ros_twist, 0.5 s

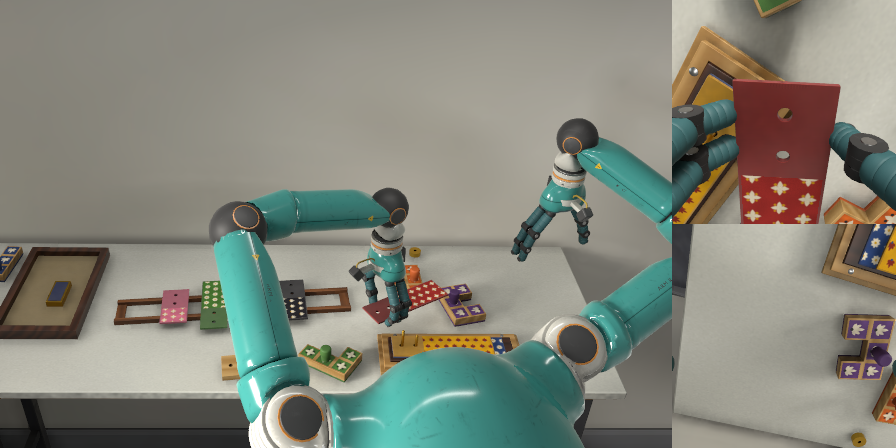R 378 -392 213, 0 1 -100, 0 100 1, 126, tips 0 -75 146, 12 74 147, -12 74 147. L 434 -62 95, -3 0 -100, 98 22 -3, 51, tips 0 34 145, 12 -34 147, -12 -34 147. Base. Camera -578 433 1063, 77 -30 -57, -35 -94 2

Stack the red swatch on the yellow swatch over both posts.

right_twist: {linear: {x: 0.000, y: 0.000, z: 0.000}, angular: {x: 0.00, y: 0.00, z: 0.00}}
right_gripper: {position: 0.126}
right_thumb: {thumb_x: 0.000, thumb_y: 0.000, thumb_z: 0.000}
right_index: {index_x: 0.000, index_y: 0.000, index_z: 0.000}
right_middle: {middle_x: 0.000, middle_y: 0.000, middle_z: 0.000}
left_twist: {linear: {x: -0.089, y: -0.061, z: -0.020}, angular: {x: -0.03, y: 0.02, z: -1.02}}
left_gripper: {position: 0.036}
left_thumb: {thumb_x: 0.000, thumb_y: 0.000, thumb_z: 0.000}
left_index: {index_x: 0.000, index_y: 0.000, index_z: 0.000}
left_middle: {middle_x: 0.000, middle_y: 0.000, middle_z: 0.000}
cmd_vel: {linear: {x: 0.000, y: 0.000}, angular: {z: 0.000}}
